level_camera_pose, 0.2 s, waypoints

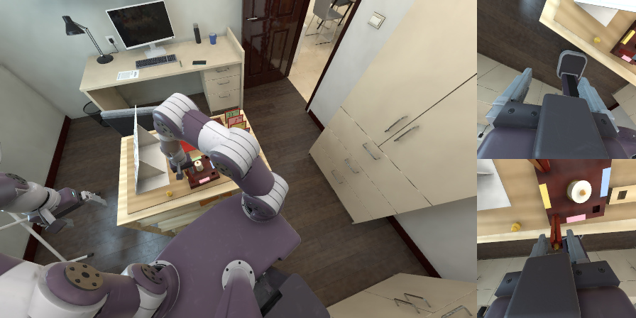R -261 741 349, 1 100 -1, 92 0 40, 40. L -505 547 109, 0 100 0, 79 0 61, 94. Base. Head -38 60. Camera 912, 0 87 50, 100 0 0
R435685337501600499592500540040 L374637277500600500579500561094 B500500500 E500500

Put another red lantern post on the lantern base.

R435680337501600499592500540040 E501500
